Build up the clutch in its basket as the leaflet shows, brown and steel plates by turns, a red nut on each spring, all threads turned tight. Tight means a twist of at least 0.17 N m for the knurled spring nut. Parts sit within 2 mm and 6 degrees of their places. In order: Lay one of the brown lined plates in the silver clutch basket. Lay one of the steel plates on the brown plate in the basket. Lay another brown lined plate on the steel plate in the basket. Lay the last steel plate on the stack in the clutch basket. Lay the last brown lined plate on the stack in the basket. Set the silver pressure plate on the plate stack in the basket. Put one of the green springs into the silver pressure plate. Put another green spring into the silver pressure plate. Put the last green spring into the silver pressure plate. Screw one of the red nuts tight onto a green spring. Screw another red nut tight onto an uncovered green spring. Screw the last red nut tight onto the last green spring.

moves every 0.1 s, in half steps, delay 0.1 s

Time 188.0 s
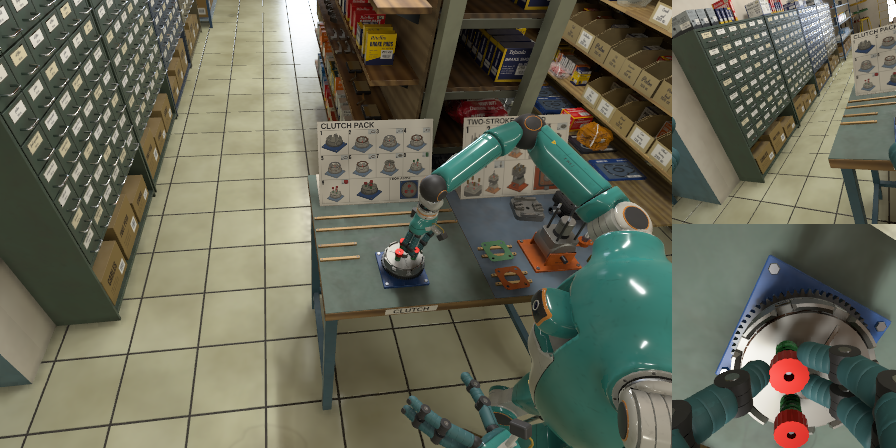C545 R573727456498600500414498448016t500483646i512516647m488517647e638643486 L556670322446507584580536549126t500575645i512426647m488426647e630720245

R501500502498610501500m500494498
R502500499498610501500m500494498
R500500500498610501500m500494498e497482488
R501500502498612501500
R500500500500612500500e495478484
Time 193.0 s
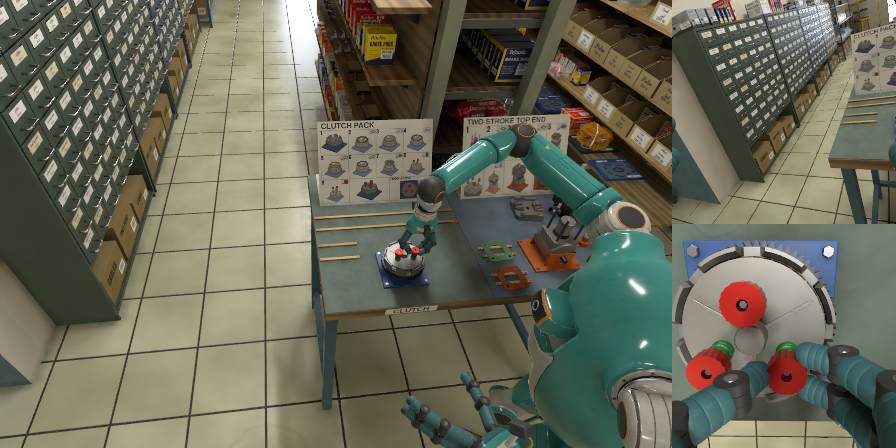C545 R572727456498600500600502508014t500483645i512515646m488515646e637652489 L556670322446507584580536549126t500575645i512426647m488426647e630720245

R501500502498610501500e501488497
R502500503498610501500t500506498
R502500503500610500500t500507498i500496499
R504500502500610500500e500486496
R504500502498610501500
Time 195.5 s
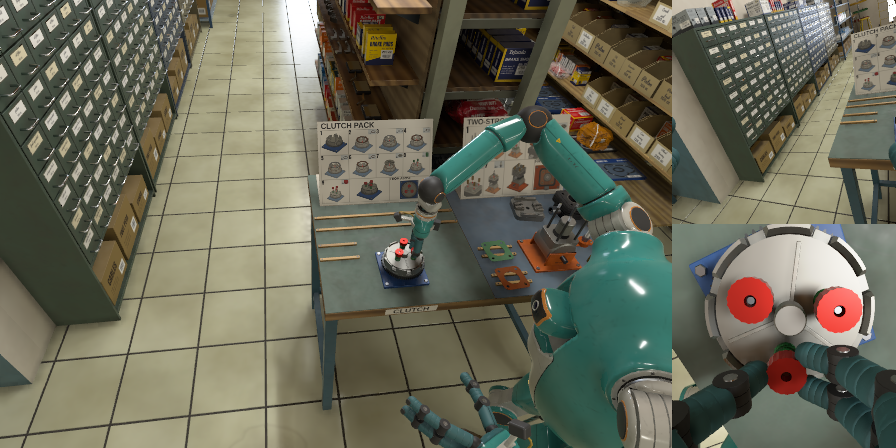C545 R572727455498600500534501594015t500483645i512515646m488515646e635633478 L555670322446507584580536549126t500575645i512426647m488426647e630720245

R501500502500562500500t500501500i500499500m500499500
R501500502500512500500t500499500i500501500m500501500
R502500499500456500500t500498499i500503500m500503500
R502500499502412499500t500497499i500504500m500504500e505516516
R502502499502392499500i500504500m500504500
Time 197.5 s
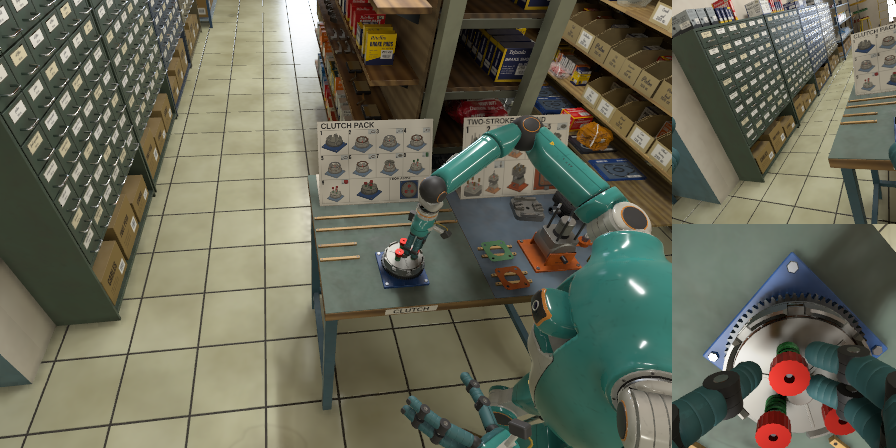C545 R573727456498600500447499415026t500478645i512521646m488521646e638645487 L556670322446507584580536549126t500575645i512426647m488426647e630720245

R498500501501390497500e500512504
R497500499501390497500
R497500499502390499500
R497502499502390499500e499510503
R497500499502390499500
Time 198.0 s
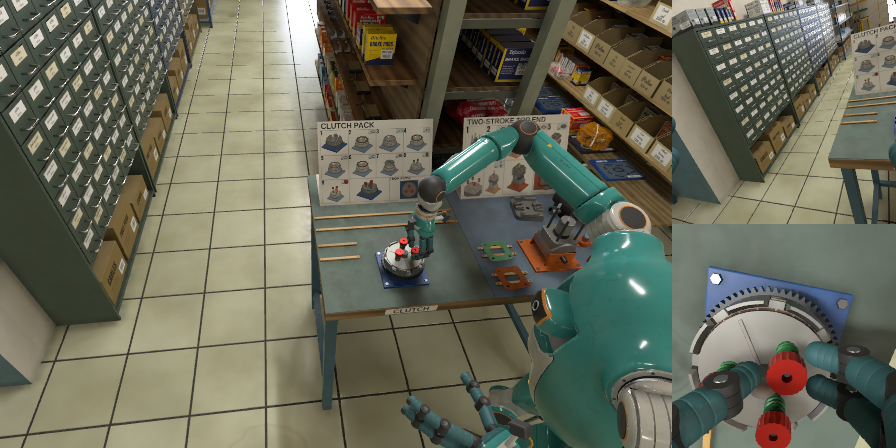C545 R573727456498600500545501410026t500478645i512521646m488521646e638649489 L556670322446507584580536549126t500575645i512426647m488426647e630720245

R498500497502390499500
R499502498502390499500e499510503
R499500498502390499500t500503500i500496500m500497500
R499498498502390499500i500495500m500496500
R501500497501398497500t500503500e498506501
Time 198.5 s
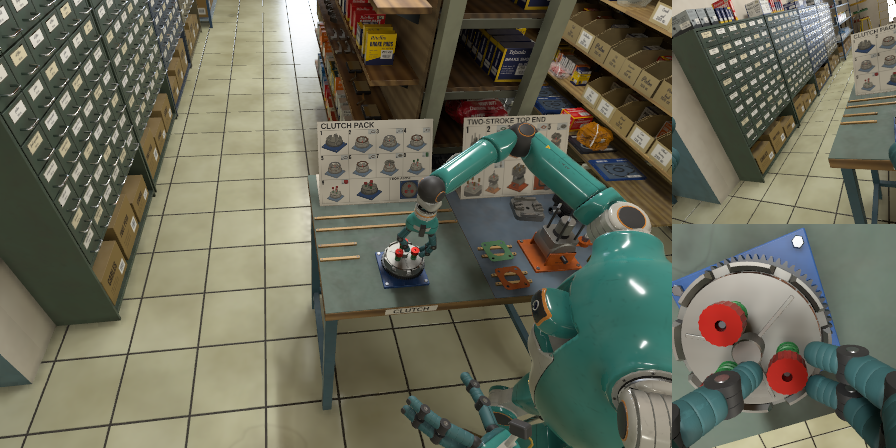C545 R572727456498600500600502492024t500479645i512519646m488520646e637651489 L556670322446507584580536549126t500575645i512426647m488426647e630720245

R501502497501436497500t500501501i500501500m500500501
R499500498500476500500t500505499i500496499m500496499
Rt500513495i500490496m500490496
Rt500516493i500486495m500487495
R500500500500508500500t500510496i500491497m500493498
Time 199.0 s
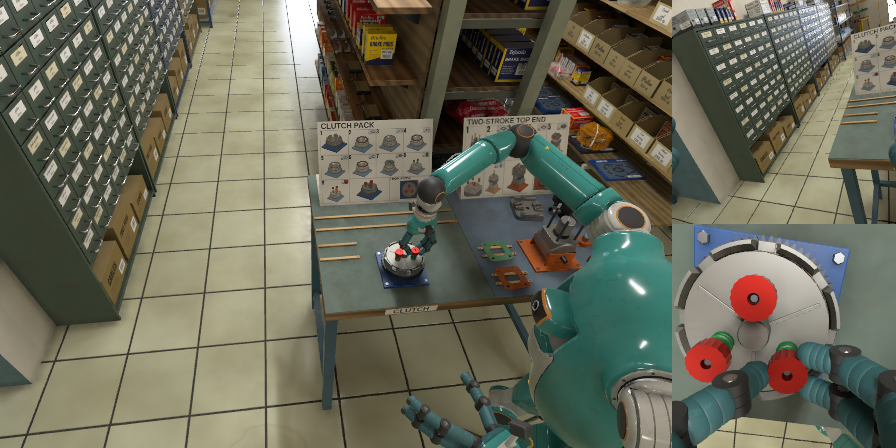C545 R572727456498600500595501530015t500483644i512516646m488515645e637652489 L556670322446507584580536549126t500575645i512426647m488426647e630720245

R501498502500546500500t500509497
R499498503498586501500i500492498
R499500503499606503500t500509497e501488497
R500500504499610503500
R502500503498612501500e500486496
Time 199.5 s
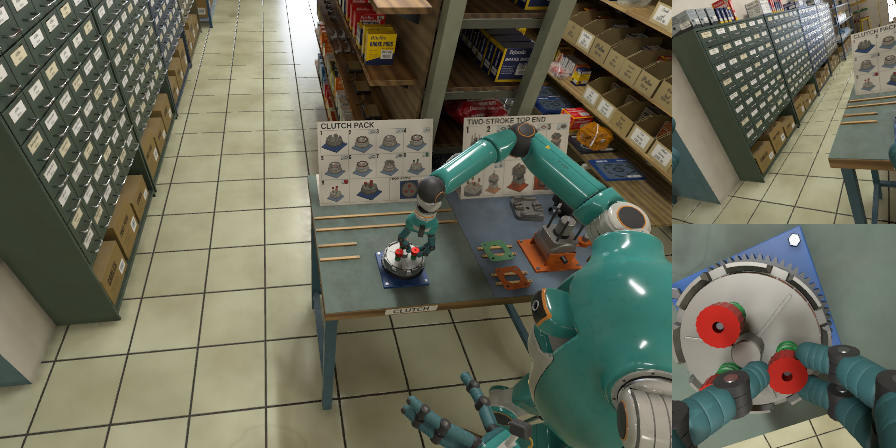C545 R572727456498600500595502468015t500484645i512515646m488515646e637651489 L556670322446507584580536549126t500575645i512426647m488426647e630720245

R502500503498612501500
R502500503500610500500t500507497i500493497m500495498
R502500503500610500500i500494498m500495499e500488496
R504500502498610501500t500506498m500496499
R504500502498610501500e502486496
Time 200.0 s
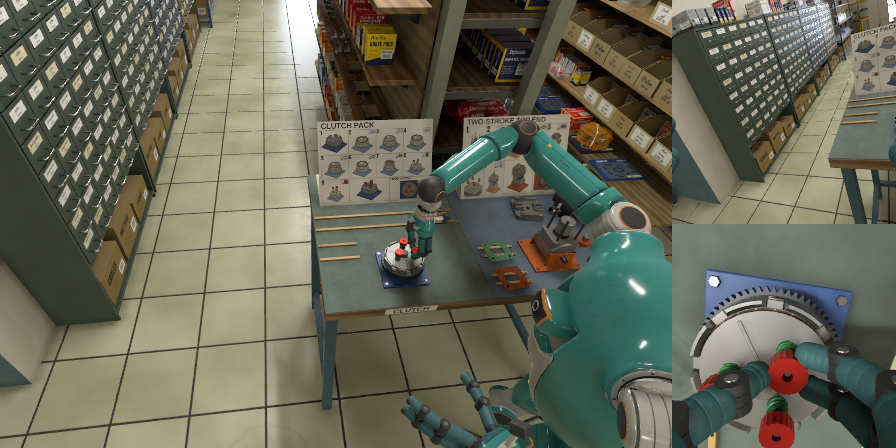C545 R573727456498600500521501402015t500484644i512515646m488516646e637648488 L556670322446507584580536549126t500575645i512426647m488426647e630720245

R504500502498610501500
R503500501500612500500t500505498e500484493
R503500501500612500500i500495498
R503500501500610500500t500504498
R503500501499610503500e501484495
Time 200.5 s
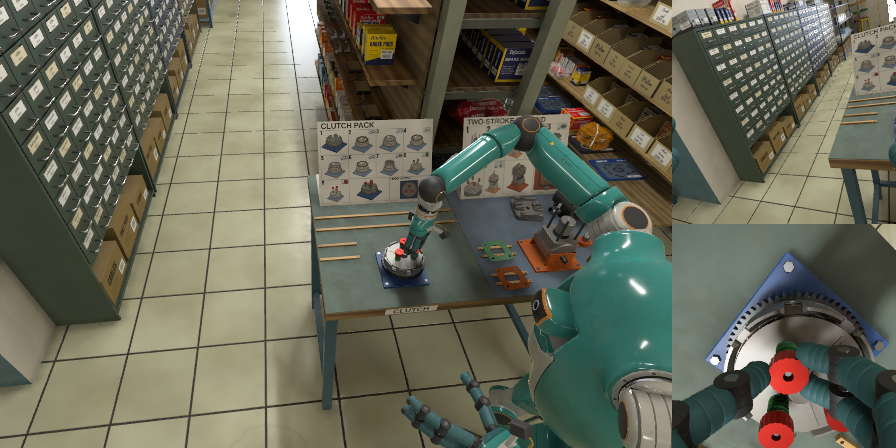C545 R573727456499600500427499431015t500484644i512516646m488517646e637645487 L556670322446507584580536549126t500575645i512426647m488426647e630720245

R504500500499610503500t500504499
R503500501498610501500t500505498i500493498m500494498e499480491
R503500501498610501500t500506498m500493498
R502500499500612500500
R502500499500612500500m500494498e496484489
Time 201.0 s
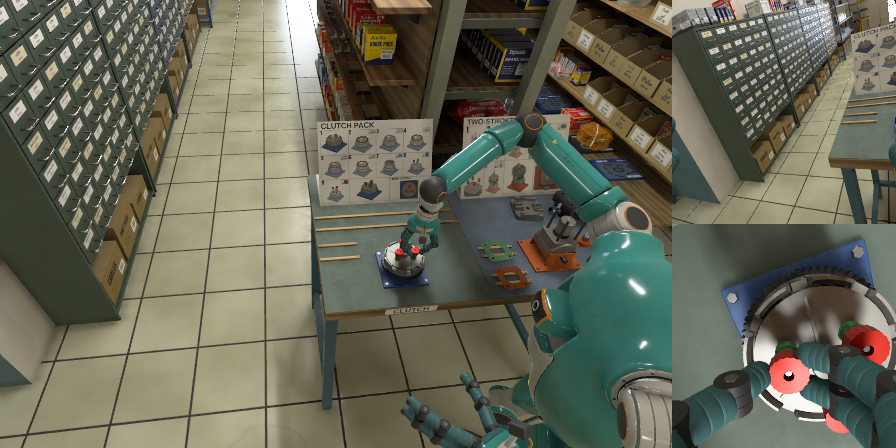C545 R573727455498600500404498527015t500484644i512516646m488516646e637641485 L555670322446507584580536549126t500575645i512426647m488426647e630720245

R502500499498610501500t500505499
R503500501498610501500t500504499i500494498m500495498e496480486
R501500502498610501500
R500500500500612500500t500503499i500495498m500496499
R500500500500612500500m500497499e494480482
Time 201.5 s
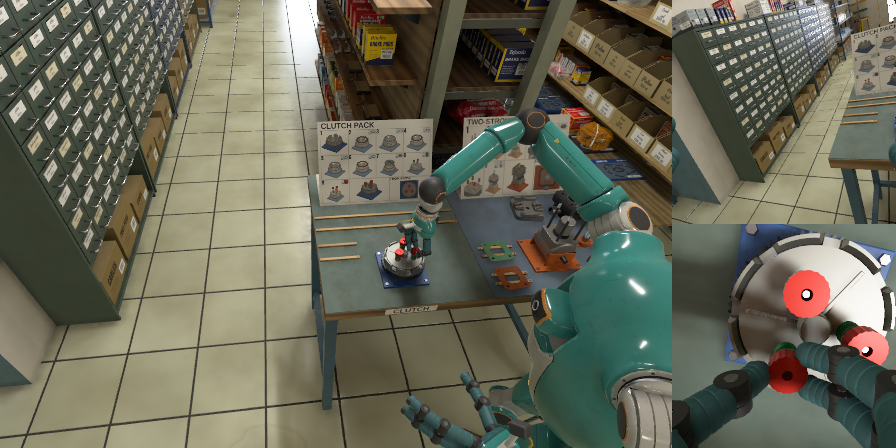C545 R573727455498600500473499596015t500483645i512515646m488515646e636636481 L555670322446507584580536549126t500575645i512426647m488426647e630720245

R501500502498610501500t500503499i500496499
R501500502498610501500m500498500e495476480
R501500502500602500500t500503499i500498499m500499500
R500500500500562500500t500501500i500499500
R502500499500512500500t500499500i500501500m500501500
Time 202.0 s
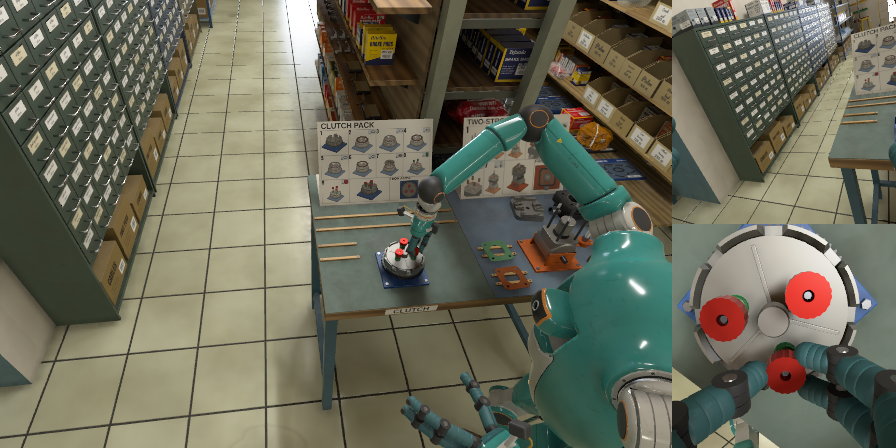C545 R572727455498600500563501577016t500482645i512515646m488515646e634631476 L555670322446507584580536549126t500575645i512426647m488426647e630720245

R502500499502454499500t500498500i500503500m500503500
R503500498502412499500t500497500i500504500m500504500
R504502500502394499500e506518518
R503500501500390500500
R500500500501390497500i500502500m500501500
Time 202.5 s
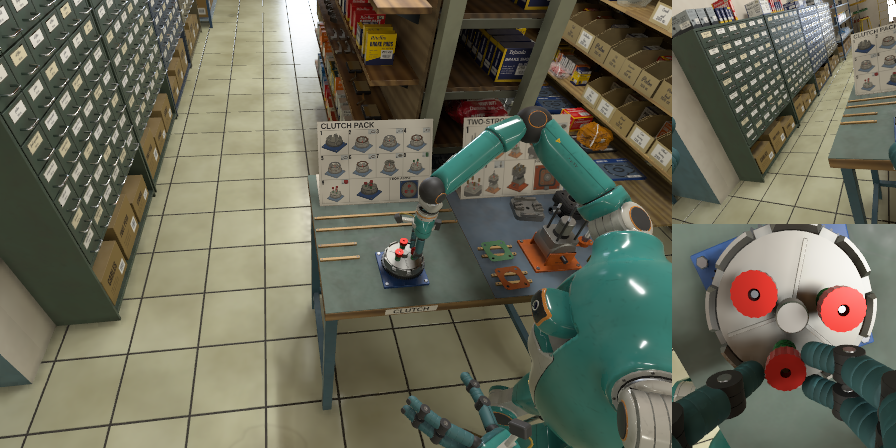C545 R573727455498600501508500600023t500479645i512519647m488519646e635634479 L556670322446507584580536549126t500575645i512426647m488426647e630720245

R501500502501390497500m500501500e506516515
R501500502502390499500
R503500501500390500500t500499500m500501500
R503500501501392497500i500501500m500501500e504516511
R501500502501390497500
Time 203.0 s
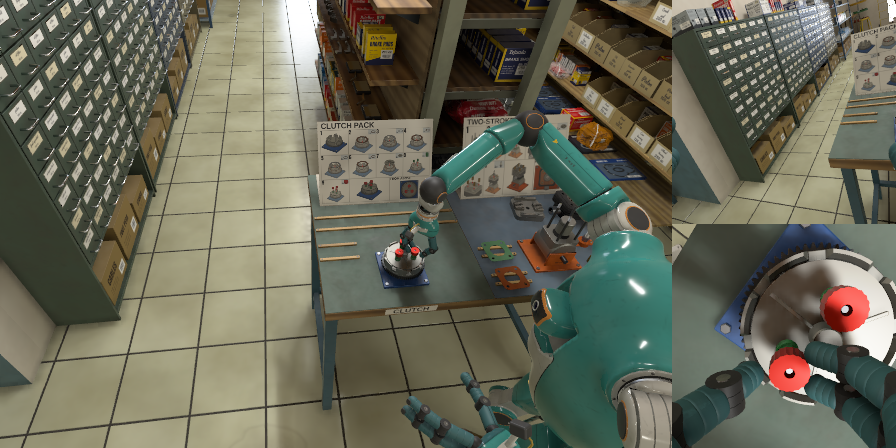C545 R574727456498600500419498559025t500478645i512521647m488520646e637639484 L556670322446507584580536549126t500575645i512426647m488426647e630720245

R498500501502390499500e502512508
R500502504502390499500
R499500503502390499500
R499500503499390498500e502514508
R498500501501390497500
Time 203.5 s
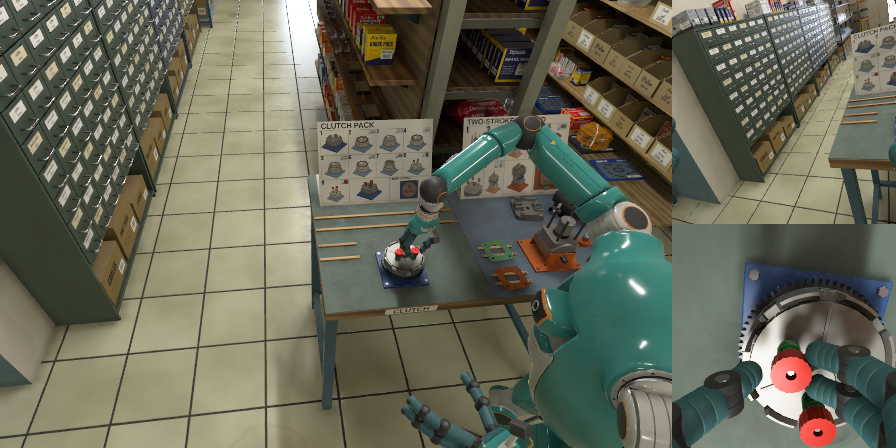C545 R574727456498600500408498461026t500478645i512521647m488521646e637643486 L556670322446507584580536549126t500575645i512426647m488426647e630720245

R498500501502390499500
R498500501502390499500e500512504
R498500501502390499500
R497500499502390499500
R497502499501390497500e498512504
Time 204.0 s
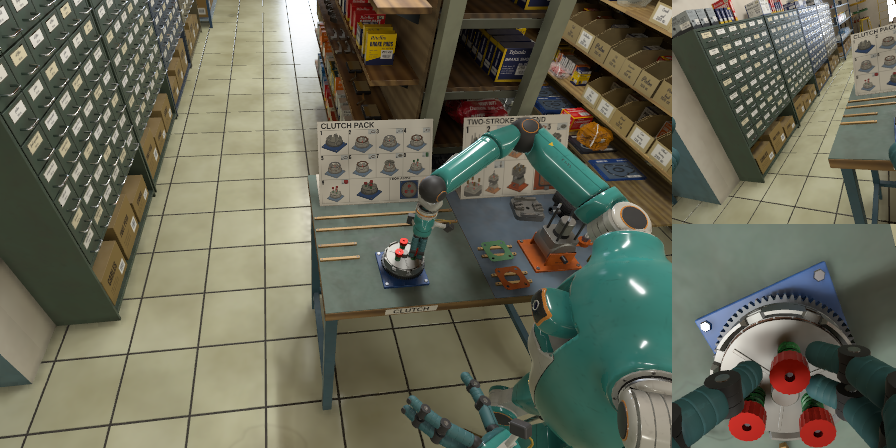C545 R573727456498600500485500401026t500478645i512521647m488521646e638647488 L556670322446507584580536549126t500575645i512426647m488426647e630720245

R496500500501390497500
R497498499502390499500e499508503
R499500498500390500500
R498500497500390500500e499508503
R499500498502390499500
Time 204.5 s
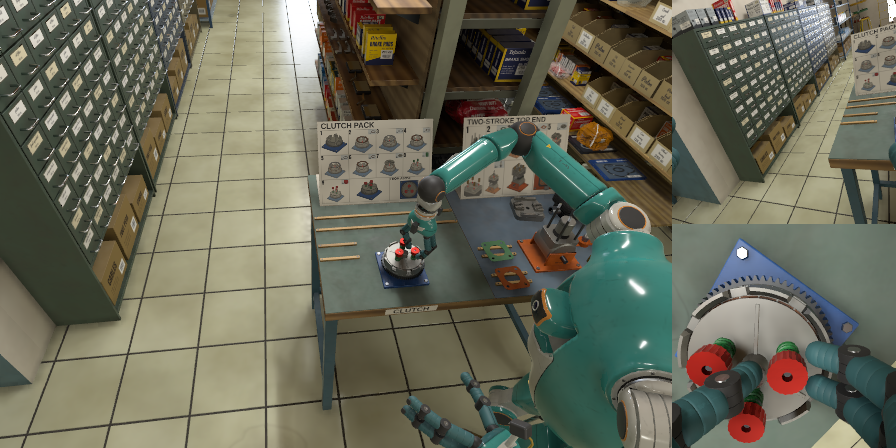C545 R572727456498600500577501436026t500478645i512521647m488521646e637650489 L556670322446507584580536549126t500575645i512426647m488426647e630720245

R498498497502390499500t500504500i500496500m500496500
R501500497502390499500t500508500i500493500m500493500e500508500
R501502497502398499500t500507498i500495499m500495499
R502500499502436499500t500502500i500497500m500498500
R500504500499476498500t500504499i500497499m500497499
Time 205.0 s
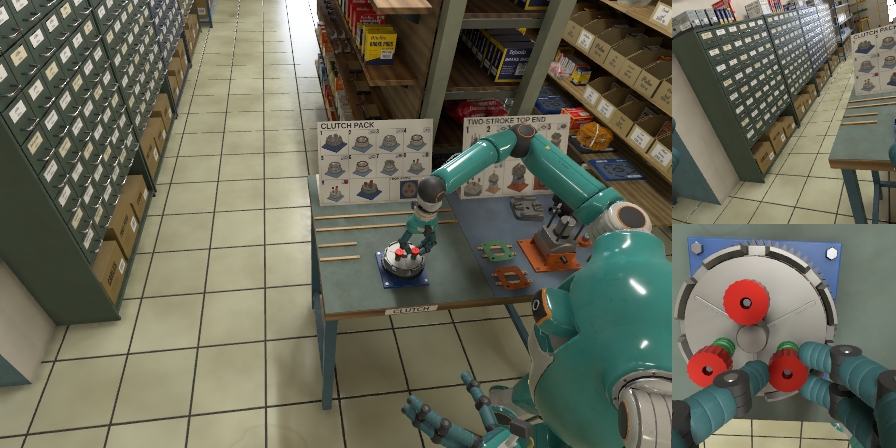C545 R572727456498600500597502526017t500483645i512517646m488516646e637652489 L556670322446507584580536549126t500575645i512426647m488426647e630720245

R500500500t500514495i500490497m500490497
Rt500524489i500483493m500483493
R500500500501508502500t500526487i500480492m500481492
R501500502500544500500t500520490i500485494m500486494
R501500502500584500500t500517492i500487495m500488495e499490498
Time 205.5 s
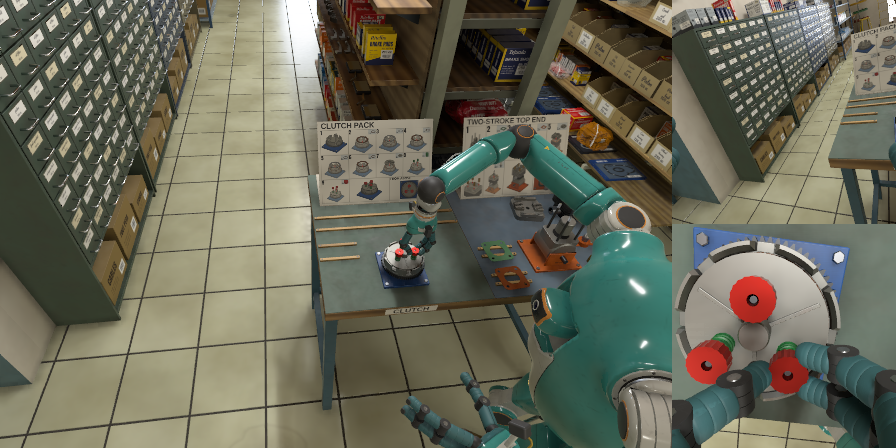C545 R572727456498600500597502525013t500485645i512515646m488515646e637653489 L556670322446507584580536549126t500575645i512426647m488426647e630720245

R502500503500604500500t500518491m500487495
R502500503498608501500t500521490i500484494m500485494e501488497
R502500503498608501500t500523488i500483493m500483493
R502500503500608500500t500525487i500482492m500482492
R504500502500606500500t500524487e500488496
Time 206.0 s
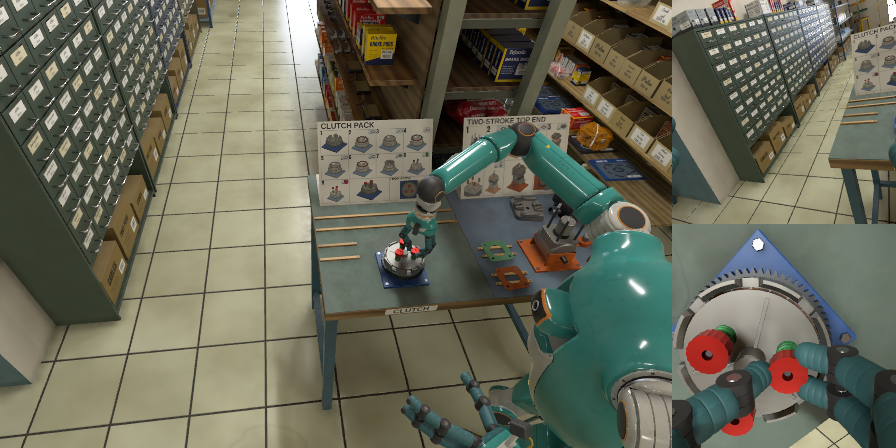C545 R572727456499600500576501435013t500485645i512515646m488515646e637651489 L556670322446507584580536549126t500575645i512426647m488426647e630720245

R504500502498608501500
R504500502498608501500e502486496
R505500501500606500500
R505500501500608500500
R505500501500608500500e502484496
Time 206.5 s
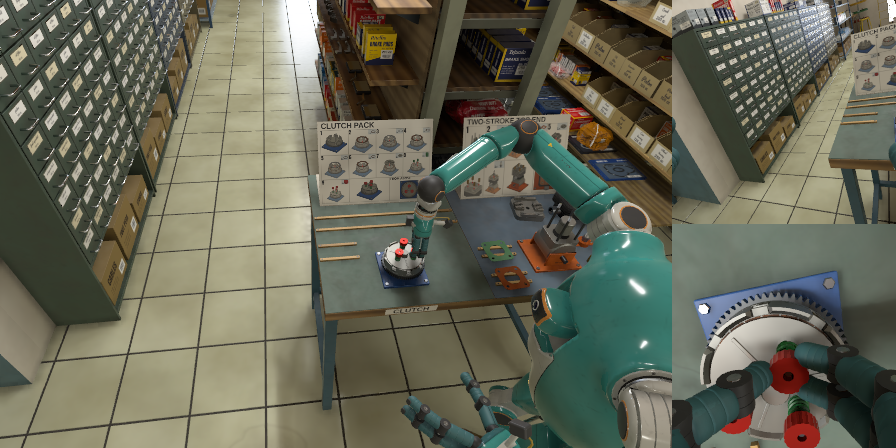C545 R573727456499600500487500401012t500485645i512515646m488515646e637648488 L556670322446507584580536549126t500575645i512426647m488426647e630720245

R505500501498606501500
R504500500500606500500
R504500500500608500500e500484493
R503500498500608500500
R503500498498608501500e499482491
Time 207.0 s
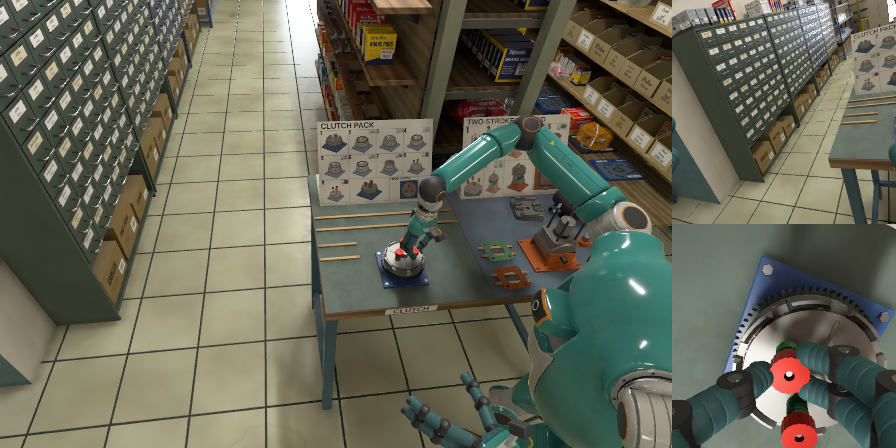C545 R573727456498600499410498457012t500486644i512515646m488515646e637644487 L556670322446507584580536549126t500575645i512426647m488426647e630720245

R503500498498604501500
R502500499500586500500
R502500499500566500500
R503500501500558500500e498488492
R503500501500556500500
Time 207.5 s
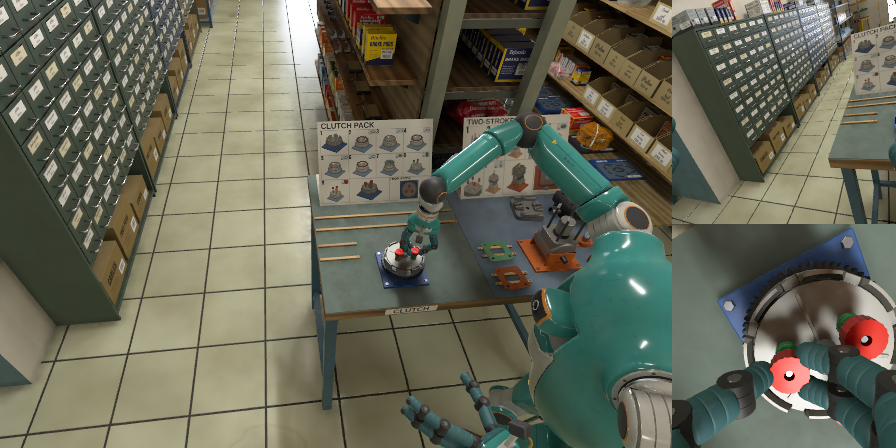C545 R573728455498600500406498535012t500486644i512515646m488515646e637641485 L555670322446507584580536549126t500575645i512426647m488426647e630720245

R503500501500556500500t500522489i500480491m500481492
R503500501499556498500
R501500502499556498500e498488492
R501500502500556500500
R501500502500556500500
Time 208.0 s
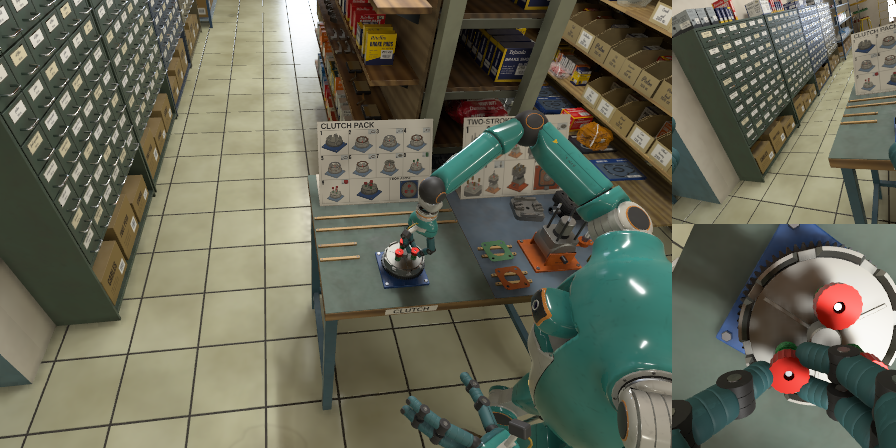C545 R573728455498600500436499577012t500485644i512515646m488515646e636639483 L555670322446507584580536549126t500575645i512426647m488426647e630720245

R501500502500556500500
R501500502500556500500
R501500502500556500500e498484489
R501500502500556500500
R501498502500556500500
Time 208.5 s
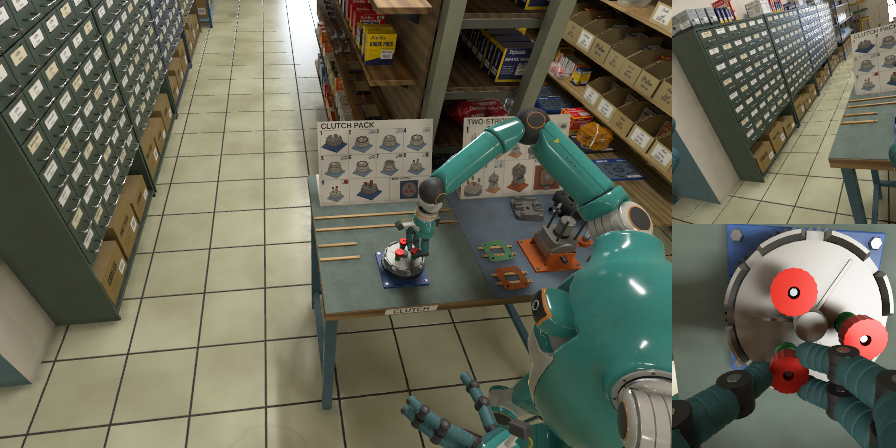C545 R573728455498600500483500599012t500485644i512515646m488515646e635636481 L555670322446507584580536549126t500575645i512426647m488426647e630720245

R501498502498558501500
R501500502498558501500
R502500503500556500500
R502500503500556500500e496484486
R501500502500556500500
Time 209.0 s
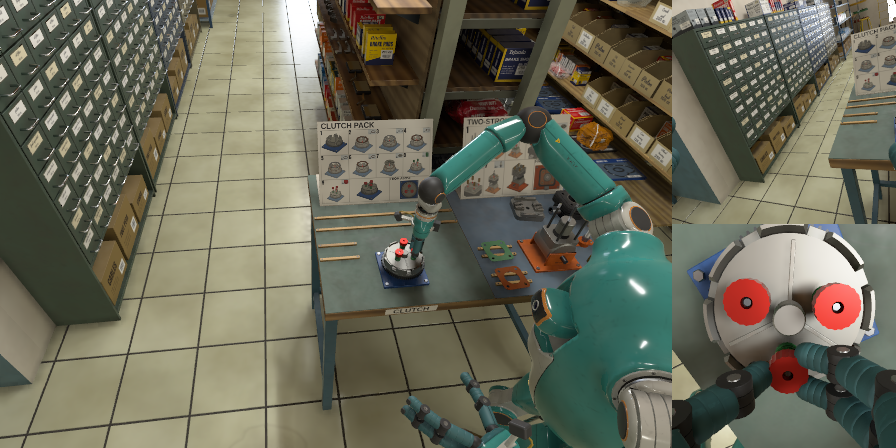C545 R572728455498600500535501594012t500485645i512514646m488514646e635634479 L555670322446507584580536549126t500575645i512426647m488426647e630720245

R501498502500554500500
R502498503500534500500
hold
Ri500483492
R503500501
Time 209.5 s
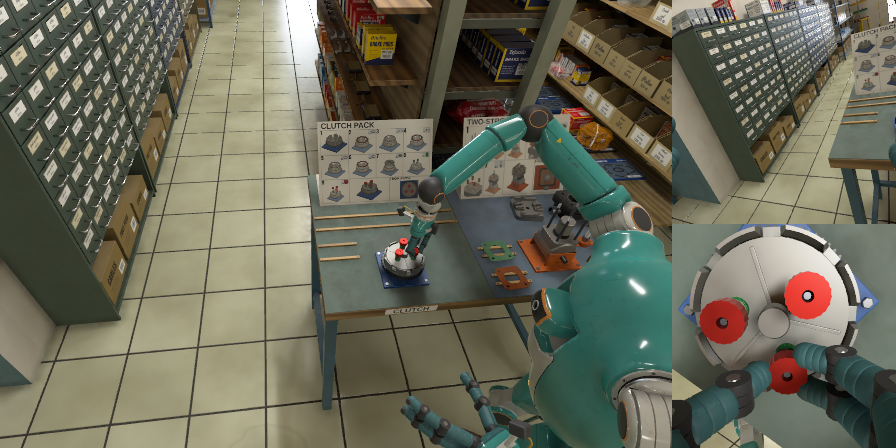C545 R572728455498600500561501579012t500485645i512514646m488514646e634631477 L555670322446507584580536549126t500575645i512426647m488426647e630720245

R500500500
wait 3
Rt500521490i500485494m500484494
Rt500509497i500494498m500493498
Rt500499500i500501500m500501500
Rt500498500i500502500m500502500
Rt500497500i500503500m500502500
Rt500497500i500503500m500503500
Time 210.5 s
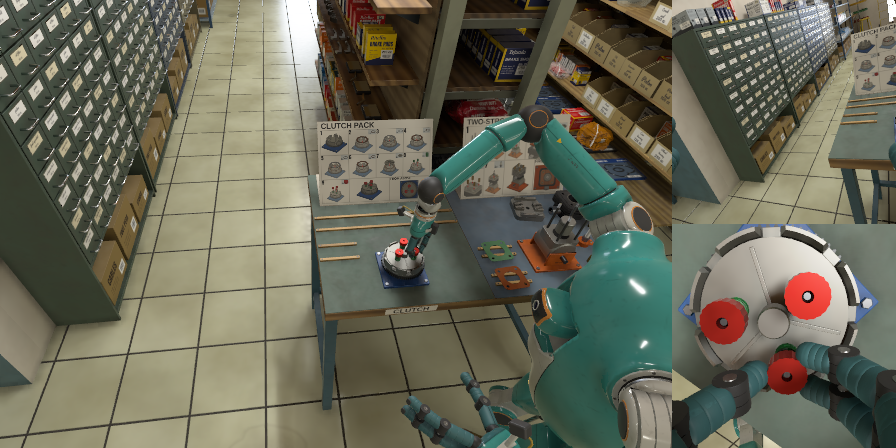C545 R572727455498600500561501579017t500482645i512516646m488517646e634632476 L556670322446507584580536549126t500575645i512426647m488426647e630720245

Ri500503500
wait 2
Rt500499500i500501500m500501500
R500500500500496500500i500502500m500502500
R503500501500464500500t500499500
R504500500502422499500t500499500
R504500500502396499500e507516517
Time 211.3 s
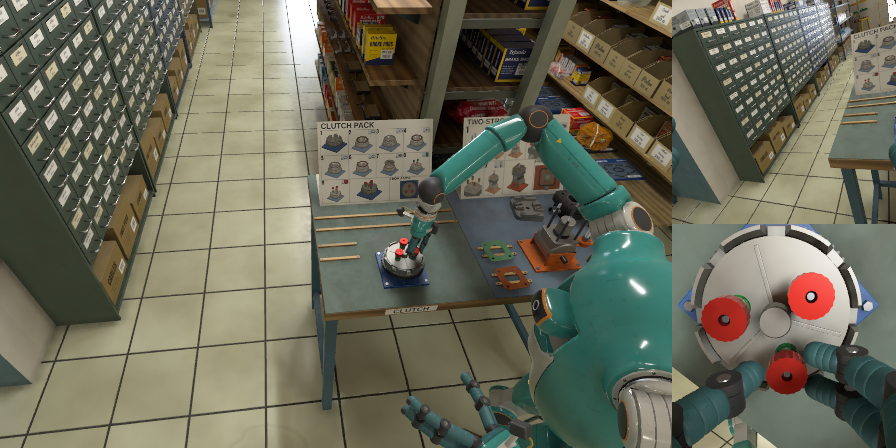C545 R572728455498600500552501585025t500479645i512520646m488521646e634632477 L556670322446507584580536549126t500575645i512426647m488426647e630720245

R503500501502390499500
R502500499500390500500
R503502501499390498500e505520516
R501500502501390497500
R501498502502390499500
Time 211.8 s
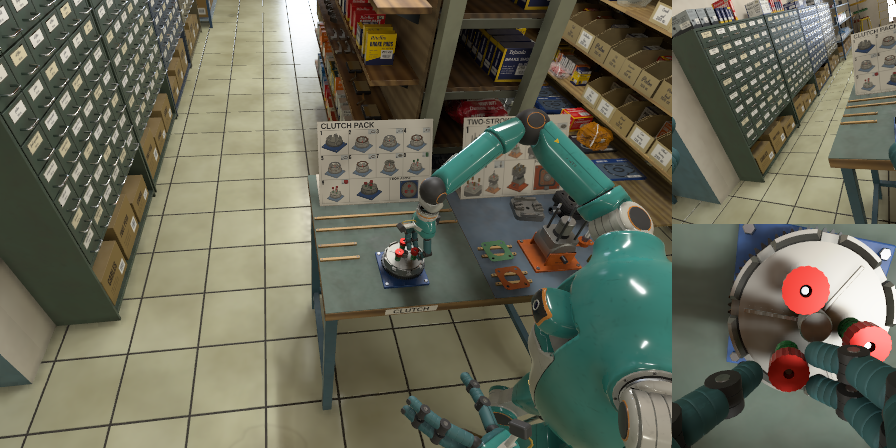C545 R573728455498600499457500590026t500478645i512521646m488521646e636637482 L556670322446507584580536549126t500575645i512426647m488426647e630720245

R501500502500390500500e505516513
R501500502500390500500
R501500502502390499500
R501500502502390499500e502514508
R499502503502390499500
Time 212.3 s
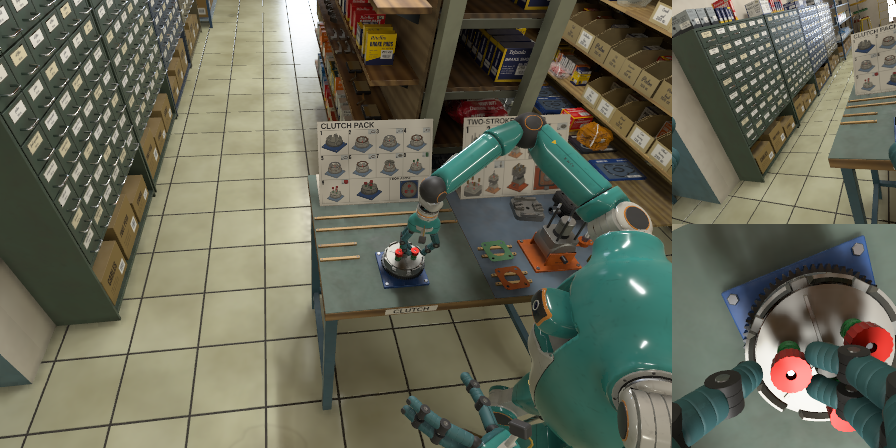C545 R574727456498600499400498510026t500478645i512521646m488521646e637642486 L556670322446507584580536549126t500575645i512426647m488426647e630720245

R499500503502390499500
R499500503502390499500e501512506
R498500501500390500500
R497500502499388498500
R497500502502388499500t500502500i500498500m500498500e497512502
